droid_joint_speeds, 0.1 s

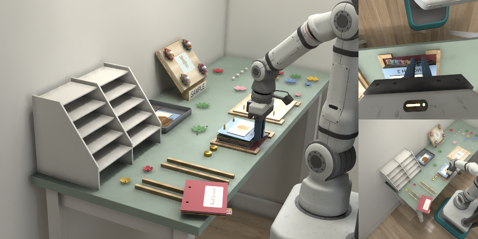R joints 29 -7 140 0 48 -26, 311 -136 40, 0 0 -100, 6 100 0, 16. Torso joints 352. Base. Camera -148 1552 823, 37 -84 -39, -91 -41 3

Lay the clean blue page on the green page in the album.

[0.00, 0.00, 0.00, 0.00, 0.00, 0.00, 0.72, 0.000, 0.000, 0.000, 0.00]
